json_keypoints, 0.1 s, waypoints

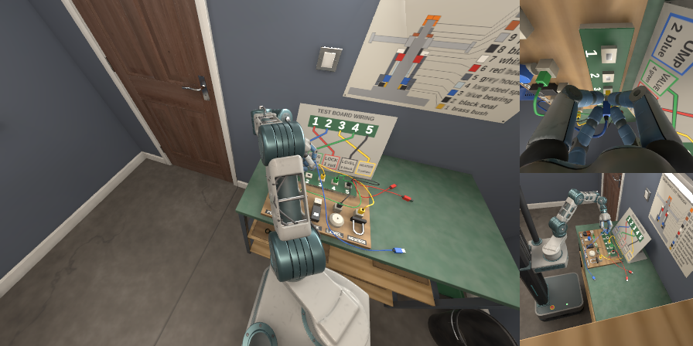R 554 151 119, 5 -57 -82, 69 -57 44, 21, tips 0 -19 156, 17 0 155, 0 21 157, -20 0 157. Base. Head 20 52. Camera 11 188 706, 58 21 -79, 33 -94 0
{"arm": {"points": [547.8, 219.7, 217.8, 539.6, 162.9, 110.4, 567.8, 139.5, 128.5], "thumb": [0.0, -19.0, 155.6], "index": [16.5, 0.0, 155.0], "middle": [0.0, 20.9, 156.9], "ring": [-19.9, 0.0, 156.7]}, "base": [0.0, 0.0, 0.000], "head": [0.341, 0.909]}

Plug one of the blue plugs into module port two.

{"arm": {"points": [550.5, 220.7, 199.0, 548.2, 160.5, 94.3, 567.0, 145.2, 106.2], "thumb": [0.0, -18.8, 155.6], "index": [16.8, 0.0, 154.3], "middle": [0.0, 15.6, 154.8], "ring": [-14.3, 0.0, 154.0]}, "head": [0.334, 0.905]}
